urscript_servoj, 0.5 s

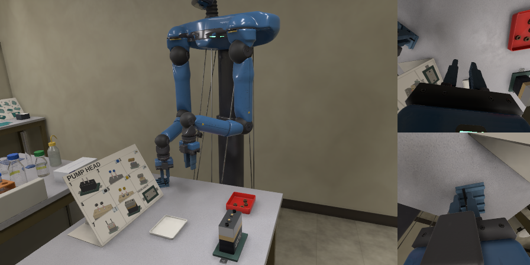R joints -24 -9 92 0 -84 -35, 349 -99 35, 0 0 -100, 85 -53 0, 19. L joints -19 -8 118 0 -109 17, 360 120 176, 0 -1 -100, 2 100 -1, 28. Torso joints 790. Base. Camera 1167 972 659, -69 -67 -26, -69 72 -4
servoj([-0.4102, -0.1519, 1.6138, 0.0002, -1.4613, -0.6034]) # right
rq_move(204) # right
servoj([-0.3252, -0.1465, 2.0545, 0.0052, -1.9062, 0.3034]) # left
rq_move(178) # left
set_torso([0.790])
set_base([0.000, 0.000, 0.0000])

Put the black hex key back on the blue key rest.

servoj([-0.4134, -0.2586, 1.9231, 0.0003, -1.6639, -0.6002]) # right
rq_move(128) # right
set_base([0.000, 0.000, -0.0001])
